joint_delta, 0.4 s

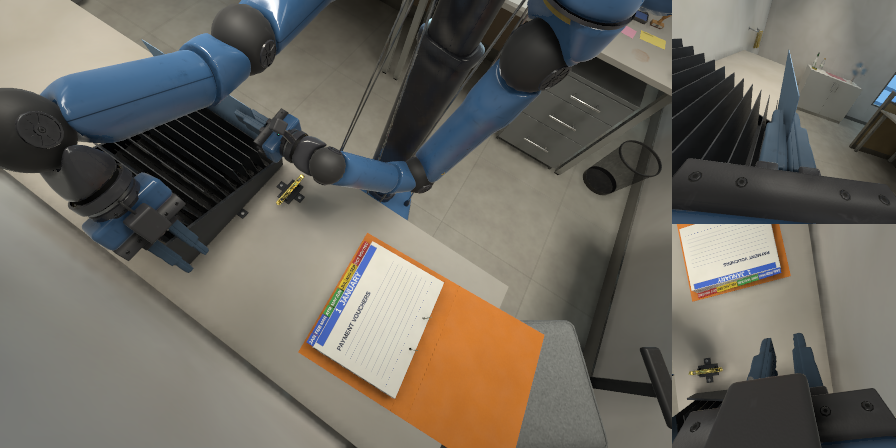R joints -14 81 32 32 -109 -75, 708 53 311, -11 49 -86, 98 19 -1, 22. L joints -26 8 118 64 -64 144, 445 -167 225, 17 -98 -5, -97 -17 17, 4. Torso joints 607. Base. Camera 681 260 760, -34 -19 -92, -69 71 11

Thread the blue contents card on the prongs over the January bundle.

R500499501501500500500 L608442573574416479496 B500500500
